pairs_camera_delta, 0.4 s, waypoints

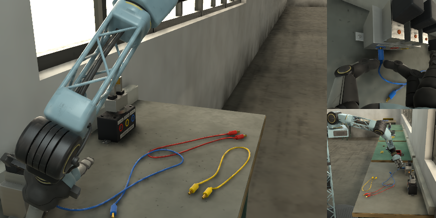R -260 210 808, -26 53 81, 38 -72 59, 9, tips 0 -17 158, 30 124 157, 0 14 160, -30 124 157. Camera 514, 0 -94 -34

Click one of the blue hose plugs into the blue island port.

position x=+0 y=+0 z=+0 grip=-9 thumb thumb_x=+0 thumb_y=+3 thumb_z=-2 index index_x=+0 index_y=-1 index_z=+1 middle middle_x=+0 middle_y=-6 middle_z=-2 ring ring_x=+0 ring_y=-2 ring_z=+2
